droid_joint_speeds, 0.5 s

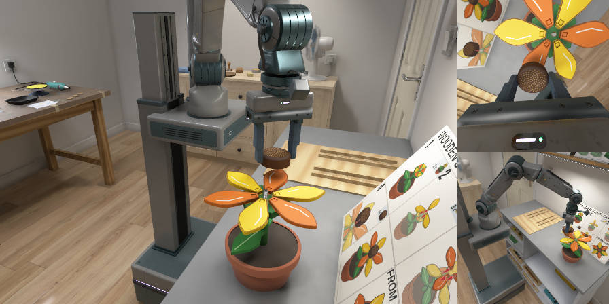R joints 63 37 19 83 -13 63 -169, 429 -444 217, 0 1 -100, -79 -61 -1, 57. Torso joints 540. Base. Camera 554 -963 460, -36 84 -41, 92 40 0

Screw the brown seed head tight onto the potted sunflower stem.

[0.10, 0.36, 0.10, -0.61, -0.13, 0.27, -0.13, 0.60, 0.003, 0.000, 0.000, 0.000]
